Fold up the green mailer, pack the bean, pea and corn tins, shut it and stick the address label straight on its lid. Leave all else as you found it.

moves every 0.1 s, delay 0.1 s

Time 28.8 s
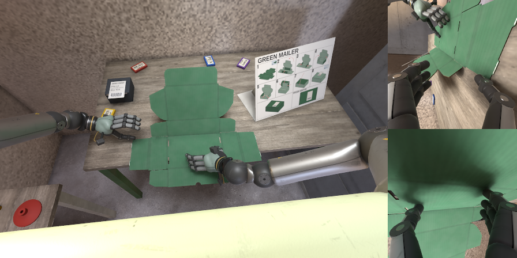C558 R509673328459571557413489452116t500432645i523566646m500565647r477565647e612590295 L440662350589545500455589500087t500554645i523448647m500448647r477448647e381569290 E494558

L535502523522515515500t500501500
Rt500514503 L533502521521515514500t500504500e523484525
Ri500485504 L520501512512509509500e514493514
hold
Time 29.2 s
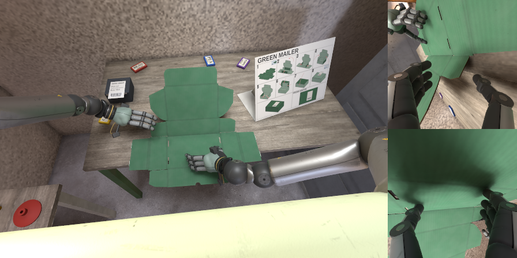C558 R509673328459571557413489452116t500432645i523566646m500565647r477565647e611590294 L453664358580561498444575535083t500552645i523451647m500451647r477451647e388564298 E494558

L499500500
L499500500500500500500
Rt500514503i500484503 L502500500
L516501499500498499500
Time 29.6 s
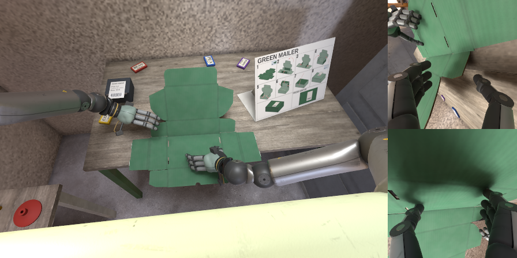C558 R509673328459571557413489452115t500432645i523567647m500565647r477565647e612590294 L455664359578563498443572539084t500552645i523450647m500451647r477451647e389563299 E494558

Ri500483503 L528501495500495497500
L523497481500490495500
L512492469500485493500
L511487465500485492500
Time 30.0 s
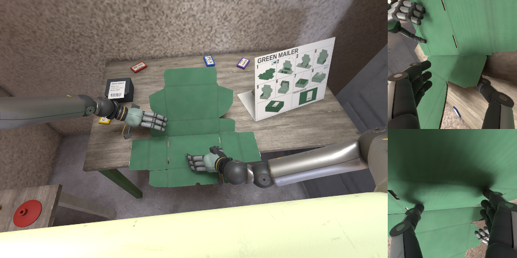C558 R509673328459571557413489452115t500433645i523567647m500565647r477565647e611591294 L463664356580560504443574534084t500552645i523450647m500451647r477451647e386565296 E494558

Ri500482503 L518484471500488493500
Rt500515503 L528488479499489495500e489503486
L535494489498490497500
L538500499498493499500t500498500
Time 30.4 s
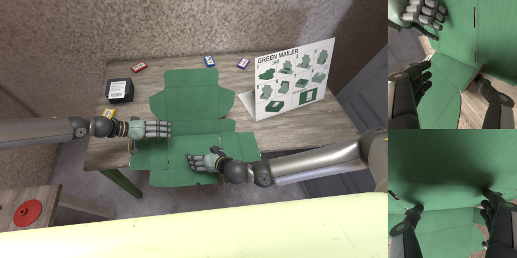C558 R509673328459571557413489452116t500432645i523566647m500565647r477565647e612590295 L471658344583552521444580522085t500553645i523450647m500451647r477451647e375566285 E494558

L536505509498495501500
Rt500516503i500482503 L529510515498496502500t500498499
L520510516498496502500
L504501507500499500500
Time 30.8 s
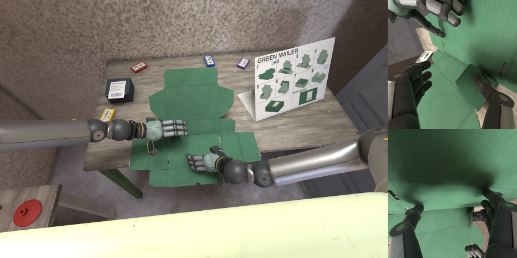C558 R509673328459571557413489452115t500432645i523566647m500565647r477565647e612590295 L486659346580554527442580515083t500552645i523450647m500451647r477451647e381571290 E494558

Ri500481503 L491490495501502499500
Rt500516503 L477487489502503498500e482487487
L469489487503504497500e480488483
Ri500480503 L464496493502506499500t500501501e484489486
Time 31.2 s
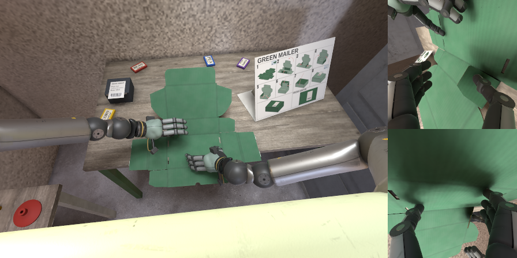C558 R509673328459571557413489452115t500433645i523567646m500565647r477565647e611590294 L483657346581553526442580516082t500551644i523450647m500451647r477451647e379569288 E494558

L464502498501508501500e491491493
L478503501e497495498
Ri500480503 L494501501500502500500
Rt500517503i500479503
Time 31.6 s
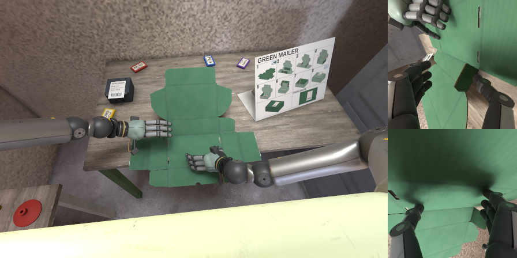C558 R509673328459571557413489452115t500433645i523566646m500565647r477565647e612590294 L469657344583552521444580522083t500552645i523450647m500451647r477451647e374565284 E494558

hold
hold
hold
L500501501
Ri500478503
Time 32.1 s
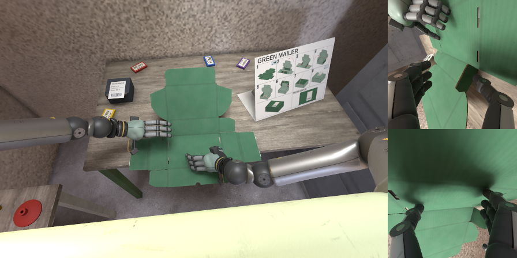C558 R509673328459571557413489452115t500433645i523566646m500565647r477565647e611590295 L469657344583552520445580523083t500552645i523450647m500451647r477451647e374565284 E494558

L501501501
hold
hold
hold
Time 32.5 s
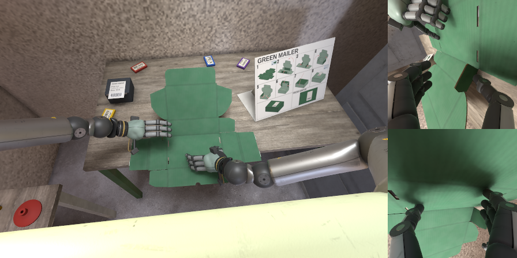C558 R509673328459571557413489452115t500433645i523566646m500565647r477565647e611590294 L469657345583552520445580523083t500552645i523450647m500451647r477451647e375565285 E494558

R501504497i500477503 L487497478494493498500t500499500i500501500m500501500r500501500
R501496498497500500500i500478503 L476496458489487495500t500498500i500502500
R499492502494504499500t500512502e499488511 L479497454491486494500t500497500
R498490507491507497500t500497500i500491501e494486517 L488498458494486494500t500490500i500505500m500504500r500504500
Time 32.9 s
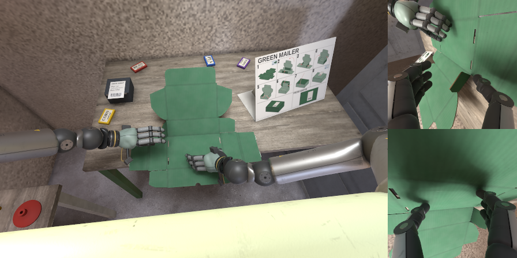C558 R509672327460573555413487453102t500446647i523550649m500565647r477565647e612589293 L463656333582551525446584507082t500551645i523451647m500451647r477451647e368564274 E494558

R498490509490509496500t500489498i500510499 L494501462495486494500t500498500i500502500m500503500r500503500
R500493510489509495500t500485498i500519498m500501500r500501500 L501503467497487495500t500497500i500502500
R500496510489509495500t500489498i500519498e479502516 L507504473499488495500t500492499i500505500m500505500r500505500e497509484
R500499510488510495500m500501500r500501500e471500522 L509505474500488495500t500503500i500501500m500501500r500501500e500512489
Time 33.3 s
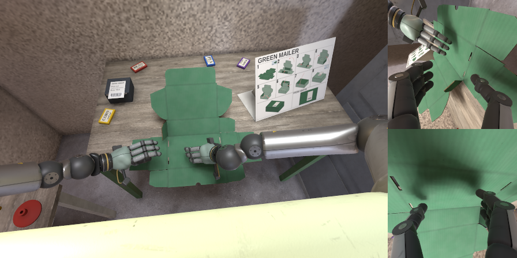C558 R509668331471583547407487466112t500437646i523558648m500566647r477566647e609587300 L461656318580546539454588491075t500546645i523454647m500454647r477454647e361566259 E494558

R499499510488510495500i500506499e468497525 L509505475501488496500t500502500i500499500m500499500r500499500
R498499511486511494500t500498499e462492529 L511506470501485495500t500503500i500499500m500499500r500499500
R498499516481516492500t500498499i500502499m500501500r500501500e451484535 L516509458502480493500t500501500
R499500518479518491500t500498499i500502499e447477534 L518511451502476492500
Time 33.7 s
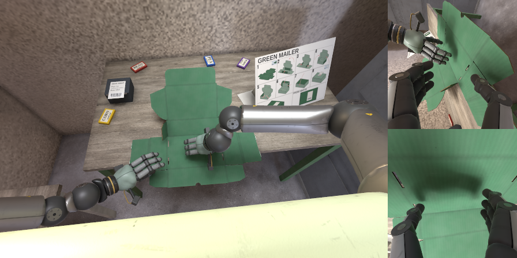C558 R509669337487595529401490489116t500433645i523567647m500567647r477567647e590583314 L466659303571538560466592481074t500546645i523455647m500455647r477455647e363578252 E494558

R499503516481516491500t500498500m500501500r500501500e454476527 L519514451502476492500t500496500i500503500m500503500r500503500
R500507512485513493500t500498500i500501500m500501500r500501500e462480519 L520520457501478493500t500500499i500501500m500501500r500501500
R501511506492507496500e477489510 L517526478501487496500t500500499e532548477
R501514502e490499502 L515529497501495498500t500501500
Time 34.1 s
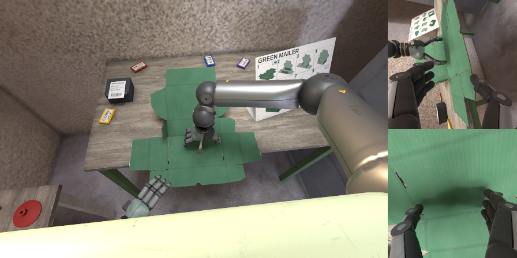C558 R509672342501600509400500509120t500430645i523568647m500568647r477568647e575575322 L473668288554531578482595474072t500545645i523456647m500456647r477456647e376602243 E494558

R501516500e496507498 L514528509
R501514499e498507498 L516520516
R502511499 L520510522
L522502526
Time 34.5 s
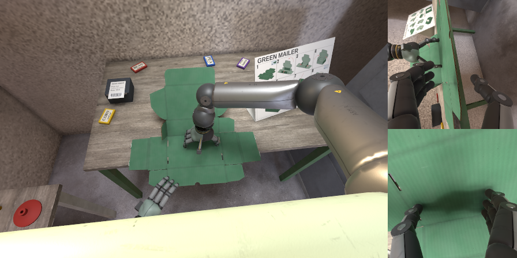C558 R508675343499600509400498509121t500430645i523570646m500568647r477568647e574576323 L479677293553531579483595475072t500546645i523456647m500456647r477456647e382608244 E494558

Ri500497501 L522499527
L520498524
Ri500497502 L512498513
hold
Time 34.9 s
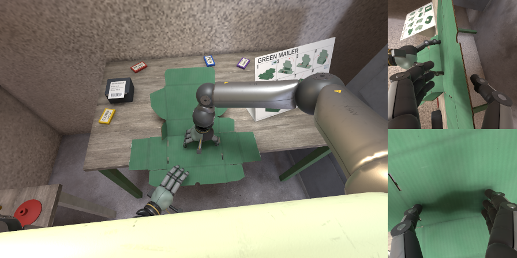C558 R508675343499600508400498509122t500429644i523570645m500568647r477568647e574576323 L488676304553531579483595474072t500546645i523456647m500456647r477456647e388612250 E494558

Rt500502501i500496503
hold
hold
R501512498t500502501 L501488496
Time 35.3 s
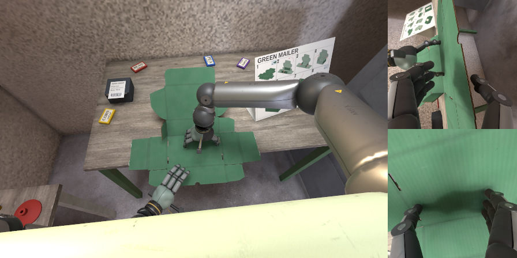C558 R508675343499600508400498509121t500429645i523570646m500568647r477568647e575576323 L488676304553531579483595474072t500546645i523456647m500456647r477456647e388612250 E494558

R501514498i500495502 L501476493498500500500
Rt500503501 L499471498494501500500e482483506
R502515498 L499471506491502500500e479477513
Rt500504501 L498472514491503500500
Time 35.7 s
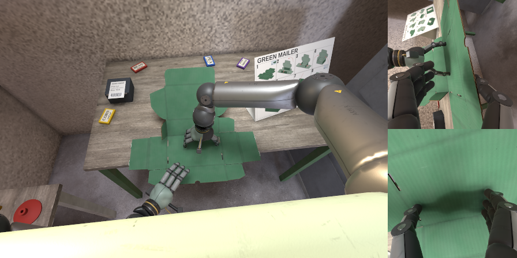C558 R508675343498600508400498509122t500429645i523569647m500568647r477568647e574576323 L488666303554536576483593469074t500548645i523456647m500456647r477456647e384608252 E494558

L497474520491503499500t500496500
Rt500505501 L497478525490503500500t500494500
Ri500495502 L496482529491503501500t500492500
Rt500505502 L495488532492505502500t500491500
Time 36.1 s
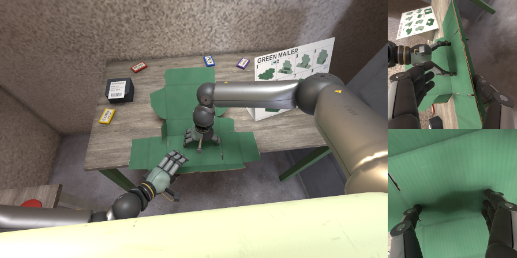C558 R508675343498600508400497509122t500429644i523569646m500568647r477568647e575576323 L487656312558547567480587455078t500551645i523456647m500456647r477456647e374594260 E494558

Ri500494502 L494494535493507503500t500490500e490467526
Rt500506502 L493501533494509505500t500489500
Rt500506502 L492506531494511506500t500490500
Ri500494502 L492509526495510506500t500491500
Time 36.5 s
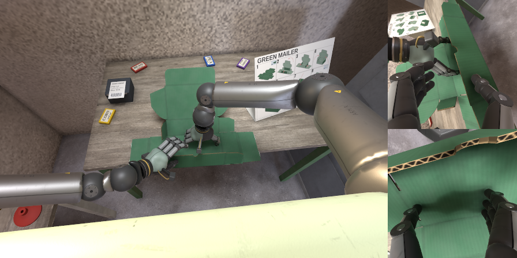C558 R508675343498600508400498509122t500429644i523569646m500568647r477568647e574576323 L486656322562556555471582450073t500547645i523456647m500456647r477456647e372584268 E494558

R502514498t500507502i500493502 L493510521497508505500t500493500
L496507513499505504500t500496500
Ri500493503 L498502505500501502500t500498500
Rt500507503i500492503 L501496495503494498500t500501500
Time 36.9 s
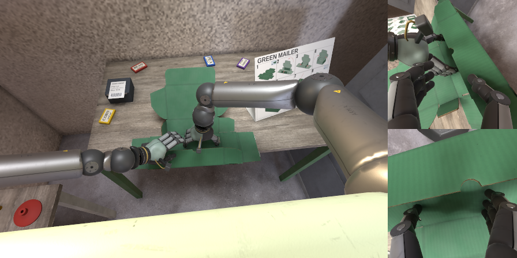C558 R508675343499600508400498509122t500429644i523569646m500568647r477568647e574576323 L484658327564562546461577450066t500540645i523456647m500456647r477456647e372579274 E494558

Rt500508503 L504491484506489495500t500502500
L507492474507488494500t500503500
Ri500492504 L507496471507488494500t500504500e506528479
L506502470508491496500t500504500
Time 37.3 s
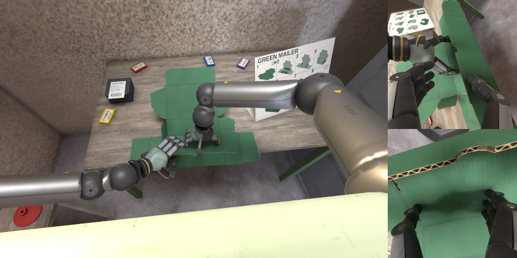C558 R508675343499600508400498509122t500429645i523569646m500568647r477568647e574576323 L486654318559552561477584451068t500542645i523456647m500456647r477456647e372587265 E494558

Rt500509503i500491504 L501507473508496498500t500504501m500501500r500501500
L487510479507505500500t500506500i500498500m500498500r500498500
Ri500490503 L473510488506513502500t500503500i500499500m500499500r500499500
L467510492505517502500t500505500i500496500m500496500r500496500
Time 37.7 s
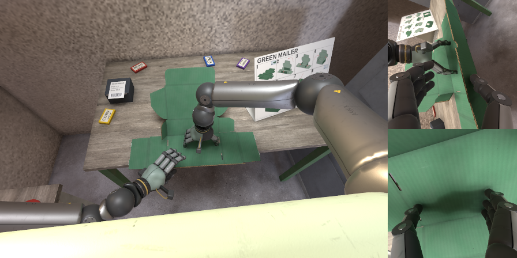C558 R508675343499600508400498509121t500430645i523570646m500568647r477568647e574576323 L483657310562546564476589460073t500546645i523456647m500455647r477456647e372591259 E494558

Rt500509502 L466511492505518502500t500501500i500498500m500499500r500499500
Ri500490503 L466510491504518502500t500504500i500495500m500496500r500496500e483470491
L468509492503517503500t500504500m500496500r500496500e487474494
Ri500489503 L481505495502510502500e493485496
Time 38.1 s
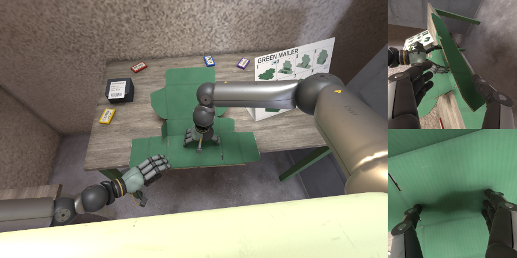C558 R508675343499600508400498509121t500429645i523569646m500568647r477568647e575576323 L467662305576544547463590476080t500549645i523451647m500452647r477452647e362575253 E494558

Rt500510502 L494502499t500502500m500498500r500498500
hold
hold
Rt500511503i500488504
hold
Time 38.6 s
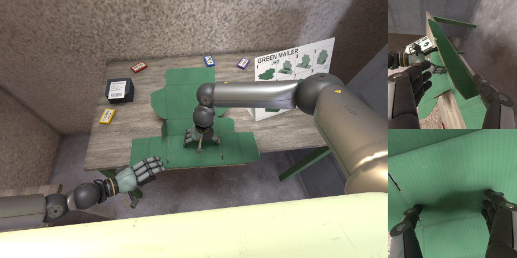C558 R508675343499600508400498509121t500429644i523570646m500568647r477568647e575576323 L465663305577544546462590478083t500551645i523450647m500450647r477450647e361574252 E494558

Ri500487504 L500498509500502500500
L499495524500504500500
L502493534500508500500
Rt500512504i500486504 L508491536500514500500
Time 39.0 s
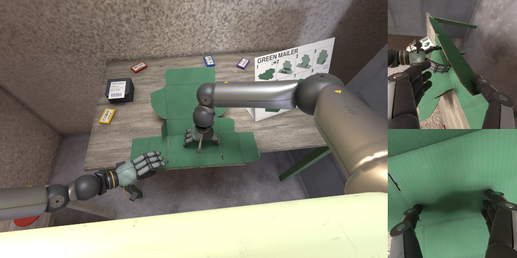C558 R508675344499600508400498509121t500429644i523570646m500568647r477568647e575576323 L465661313580544540461590481083t500551645i523450647m500450647r477450647e362573257 E494558

L516491532499517500500
L525493526499516499500e517499540
Ri500486504 L532497517498515498500e520504538
L536500507497514496500e522509533
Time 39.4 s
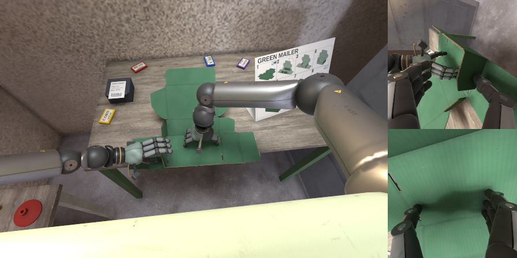C558 R508675343499600508400498509121t500429645i523569646m500568647r477568647e575576323 L473658323588543522459590488084t500552645i523450647m500450647r477450647e367572268 E494558

Rt500513503i500485504 L533503497496511495500e521512525
L527506489495509495500
L516504490496506496500
L501497499500500500500
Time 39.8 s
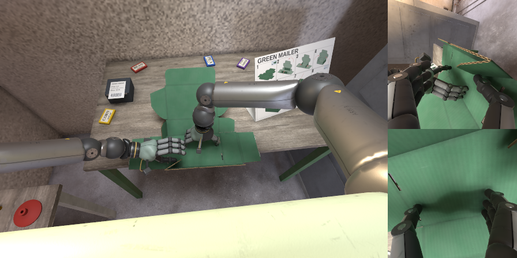C558 R508675343499600508400498509121t500429645i523569646m500568647r477568647e574576323 L486660320593537504463592489084t500552645i523450647m500450647r477450647e375577280 E494558

Rt500513503i500484504 L487493506503495503500
L474492508505491505500
Rt500514503 L467495504505489506500
L466500496503487504500
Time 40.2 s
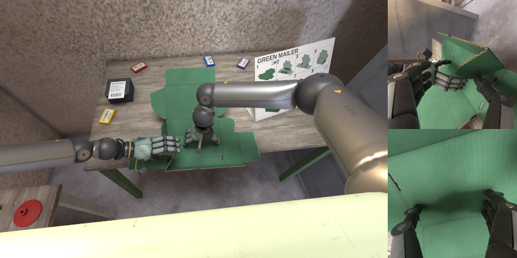C558 R508675343499600508400498509121t500429645i523570646m500568647r477568647e574576323 L476657323589543517459590490084t500552645i523450647m500450647r477450647e369573273 E494558

Ri500483505 L474502492502489502500
L487501496
Ri500482505 L498500500500499500500
hold
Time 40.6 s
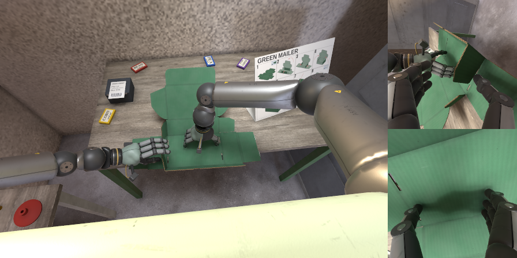C558 R508675343499600508400498509121t500430645i523570646m500568647r477568647e575576323 L469657321586544527458590487084t500552645i523450647m500450647r477450647e365572266 E494558

hold
hold
R501507498501500499500t500514504i500481505 L501500500
R501498499500500500500
R501489499501500500500i500482504
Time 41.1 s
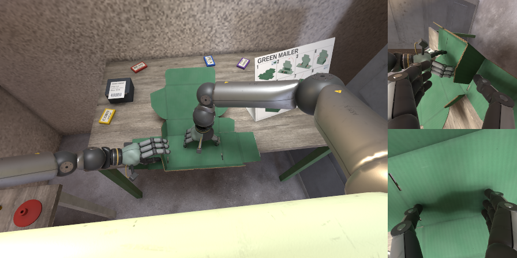C558 R508675343498600507400498509120t500430645i523568647m500568647r477568647e575576323 L469658321586544526458590487084t500552645i523450647m500450647r477450647e365572265 E494558

R506482499501501502500t500504500i500496500m500498500r500498500 L500496498500500502500t500499500i500501500m500501500r500501500
R523482500500504511500t500498498i500507497m500495500r500495500e546487491 L494480493498503510500e493476500
R541486500500507520500t500495497i500508496m500495500r500495500e579489474 L489464489495507518500m500500499r500500499e489459498
R552489500499508524500t500499498i500502497m500493500r500493500e591493456 L494461493493506524500t500498500m500501500r500501500e494460507
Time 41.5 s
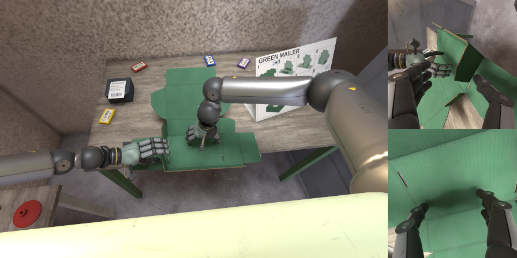C559 R515668342488599507402487514108t500440647i523558649m500565647r477565647e596571316 L468652319582552523449585487083t500551645i523451647m500451647r477451647e363562263 E494558

R556491502499509526500i500500498e585494443 L504468501493504528500t500494500i500503500m500502500r500502500e507466529
R554492508503503522500t500503499i500497499m500495500r500495500 L513480513493501530500t500499500i500501500m500501500r500501500e526472556
R548494516508492512500i500496500m500495500r500495500 L522492525494498531500t500495500i500503500m500503500r500503500e547485576
R538497522511484506500t500502499i500495500m500495500r500495500 L528499531495496530500t500502500i500499500m500501500r500501500e564495581
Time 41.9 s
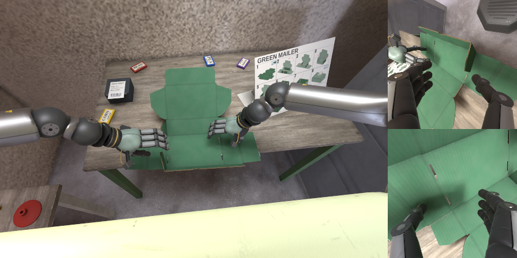C558 R533664345459591510412458521102t500440646i523558647m500560647r477560647e619569300 L467642320559580514422560483078t500548645i523452647m500452647r477452647e365552275 E494558

R522500523509481507500t500502500i500495500m500495500r500495500 L530501530496495527500m500499500r500499500e576496574
R512501522508479510500t500502500i500496500m500495500r500495500 L531502528496494525500t500502500i500499500m500499500r500499500e586488565
R506502522507477513500t500503500i500497500m500496500r500496500 L531510525497495524500e591491552
R503503524505475516500t500504500i500498500m500496500r500496500 L529521522498496522500
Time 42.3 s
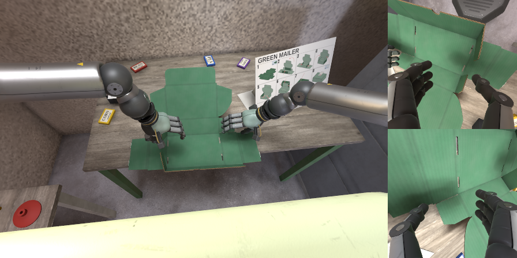C559 R545663354445583510416446490095t500442645i523553647m500554646r477554646e624566294 L479643333521597510406523474079t500549645i523452647m500452646r477452646e396548305 E494558

R500504525504475517500t500504500i500498500 L521532514498497515500
R497503525505476517500t500504500e453507540 L510538506
R496500519504481513500t500501500e454503535 L502541500
R498496510503490506500t500508500i500495500m500495500r500495500 L501543498501500500500
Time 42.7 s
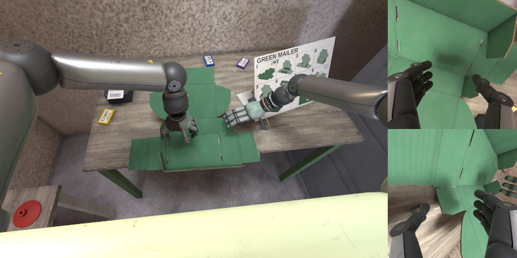C559 R544665366425565489445429456087t500446645i523551647m500551646r477551646e604570310 L487658339498600508405501470079t500549645i523452647m500452646r477452646e424556315 E494558

Rt500516500i500491500m500491500r500491500 L502538498
Rt500518500i500491500m500490500r500490500 L504526498
Rt500498500i500503500m500503500r500503500 L502516499
L499513499
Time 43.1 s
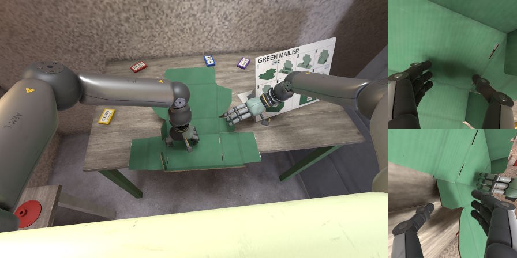C559 R545664367423563486450428452069t500457645i523544647m500544646r477544646e604570311 L489671339498600508405501470079t500549645i523452647m500452646r477452646e429563315 E494558

L498513499e504506499
L498513500e505506499
L497514499e506508499
hold
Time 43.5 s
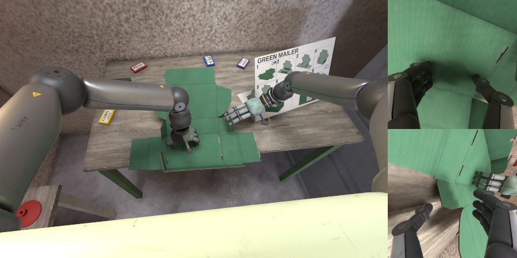C558 R545665368423563486450428452082t500450645i523549647m500549646r477549646e604570312 L490676340500600508405502470079t500549645i523453645m500452646r477452646e429565315 E494558

Rt500499500 Li500499502
hold
Li500498503
hold
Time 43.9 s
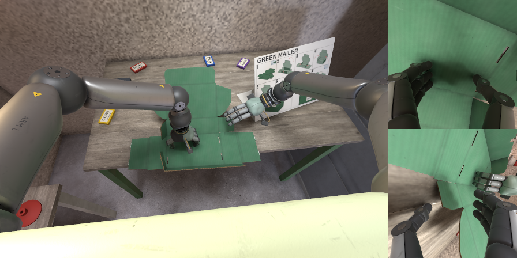C558 R545665368423563486450428452083t500449645i523550647m500550646r477550646e603570312 L490676340500600508404502470080t500550644i523453645m500452646r477452646e429565315 E494558

Lt500499501i500497503
R498499501 Li500497503
R497499501 Li500497503
Li500496503
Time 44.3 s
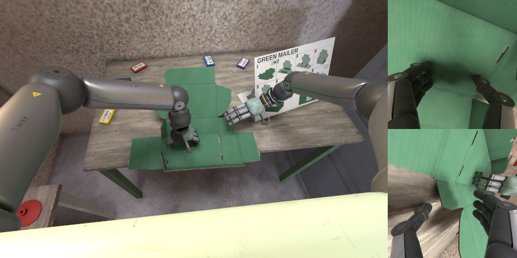C558 R544665368423563486450428452083t500449645i523550647m500550646r477550646e603570313 L490675341500600508404502470080t500550644i523453646m500452646r477452646e429565315 E494558

Lt500499501i500496503
hold
R498500500
R486501496500502501500 Li500495503
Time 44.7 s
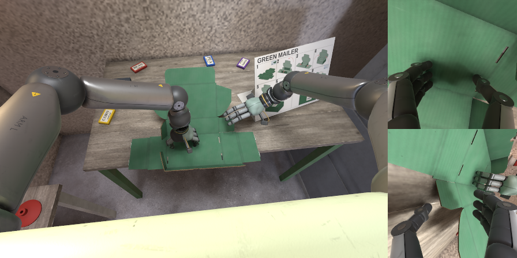C558 R544664368423563486450428452083t500449645i523550647m500550646r477550646e603570313 L490675341501600507404503471079t500550645i523453646m500452646r477452646e428565315 E494558

R473501489499505502500 Lt500500501
R478497477499511504500
R491490468499516507500 Li500494502
R495483467499516508500
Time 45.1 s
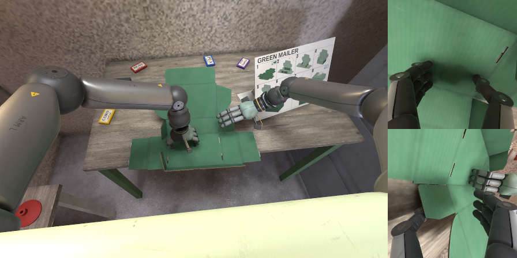C558 R536664361420559495448425459083t500449645i523550647m500550646r477550646e616574301 L490675340501600507404503471079t500549645i523453647m500452646r477452646e429565315 E494558

R488479471499513507500
R477483478498511505500
R467489484498510503500e507503488 Li500493501
R463498492498508501500e496507501
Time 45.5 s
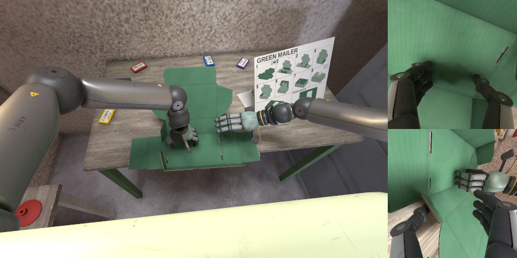C558 R529656351415552510447420471085t500447645i523550647m500550646r477550646e625574290 L489675341501600508404503471079t500550645i523453647m500452646r477452646e428565316 E494558

R463505501498506499500 Li500492500
R468511508498504498500
R476513512499503498500t500502499
R492504507 Lt500501500
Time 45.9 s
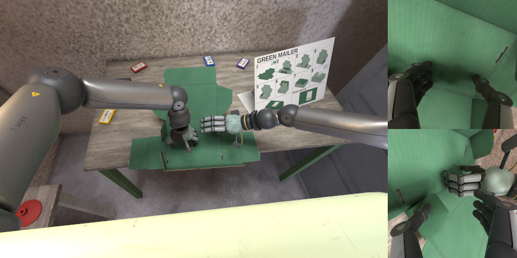C558 R515658351417554515444420478084t500448645i523550647m500550646r477550646e620579293 L489675341500600507404503470079t500549645i523453647m500452646r477452646e429565316 E494558

R507491499501499501500
R523485495502497503500
R532487494502495503500
R537495498501494501500t500499500 Li500492501
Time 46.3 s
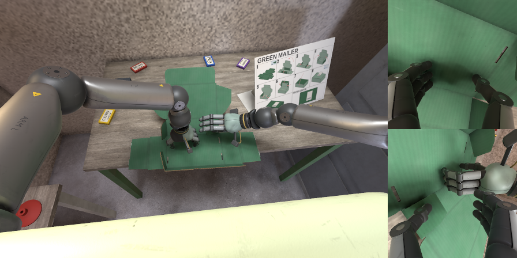C558 R520655351416552515446420475082t500449644i523550647m500550646r477550646e624576290 L490675341500600507404502470079t500549645i523453646m500452646r477452646e429565316 E494558

R537503502501493500500t500499501 Lt500501500i500492502
R542504489496499501500
R545501471491508502500
R549500459489512503500 Li500491502
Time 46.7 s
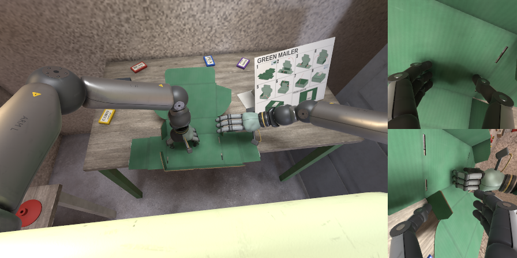C558 R535656349415551510448419474083t500448645i523550647m500550646r477550646e628573286 L490675340500600507404503471079t500549645i523453646m500452646r477452646e429565315 E494558

R546500456489513504500 Lt500501501
R531504454490514505500
R517510451492514505500
R507513450494514505500 Li500490501
